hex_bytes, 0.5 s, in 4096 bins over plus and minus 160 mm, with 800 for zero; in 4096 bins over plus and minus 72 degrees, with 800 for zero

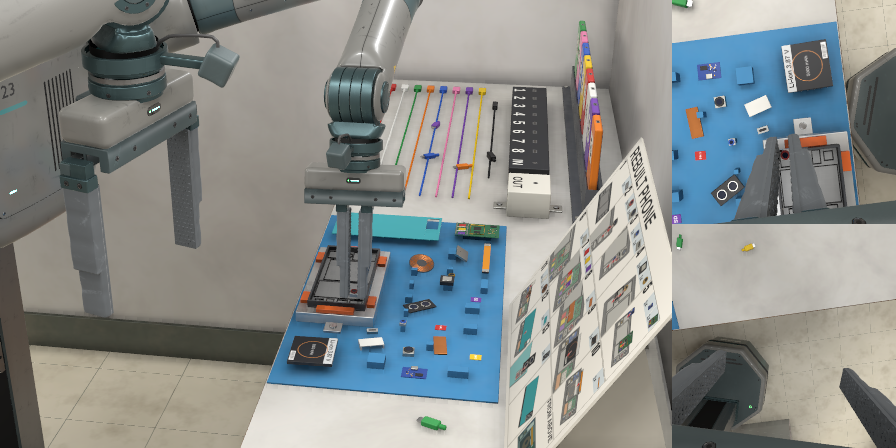R -175 454 847, 0 100 0, -43 0 -90, 128. L 18 711 1258, -2 98 -21, -99 1 13, 12. Base. Camera 768, 0 44 90, 100 1 0

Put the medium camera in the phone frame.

8027FD8008008008000007B885A85E7FA801811EC6800800800
